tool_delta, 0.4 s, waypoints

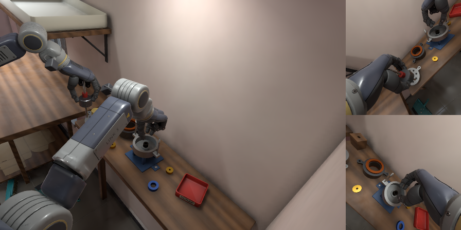R -14 471 526, 0 100 0, 50 0 86, 20, tips 15 29 124, 23 63 125, 6 63 125, -10 40 66, -21 39 59. L -245 435 634, 0 100 0, -87 0 -50, 36, tips 15 -21 124, 24 -72 125, 6 -73 125, -10 -42 56, -22 -42 51. Base. Camera 587, 9 59 81, 99 -16 0

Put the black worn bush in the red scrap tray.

R499499545501499501501t500500500i501501500m500501500r500500501l500500501 L500500499500500500485t503472492i498515497m500514495r500500500l500500500 B500500500
